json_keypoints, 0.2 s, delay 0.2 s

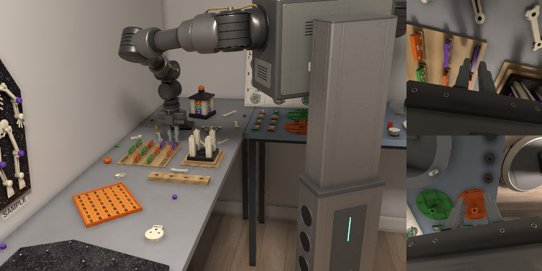R 464 -340 190, 0 1 -100, -95 30 0, 34. L 499 377 50, 0 0 -100, -50 -87 0, 16. Base. Camera -998 624 655, 90 -22 -37, -26 -96 -5
{"right": {"points": [463.3, -340.7, 309.6, 489.5, -348.2, 189.6, 437.6, -332.0, 189.5]}, "left": {"points": [499.7, 376.5, 169.6, 490.4, 361.0, 49.6, 508.4, 392.4, 49.6]}, "base": [0.0, 0.0, 0.000]}

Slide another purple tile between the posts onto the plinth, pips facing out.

{"right": {"points": [463.2, -340.7, 309.4, 489.4, -348.2, 189.4, 437.5, -332.0, 189.4]}, "left": {"points": [498.9, 376.3, 162.6, 490.0, 359.8, 42.7, 508.0, 391.2, 42.5]}, "base": [0.1, 0.0, -0.001]}
